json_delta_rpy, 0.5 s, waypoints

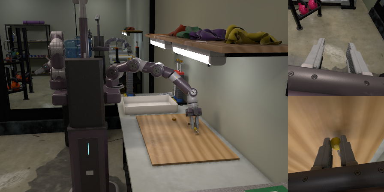R -257 -683 44, -41 1 -91, 0 -100 -1, 20. L 458 420 305, 23 85 -48, 96 -27 -1, 46. Base. Camera -1709 -128 662, 95 -15 -26, -15 -99 0

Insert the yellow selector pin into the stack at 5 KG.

{"right": {"position": {"x": 0.0, "y": 0.0, "z": 35.0}, "rotation": {"roll": 0.1, "pitch": -0.1, "yaw": -0.1}, "grip": 0.01}, "left": {"position": {"x": 0.8, "y": 0.6, "z": -0.4}, "rotation": {"roll": -0.2, "pitch": 0.0, "yaw": -0.3}}, "base": {"forward": -0.1, "left": -0.1, "turn_left": 0.0}}
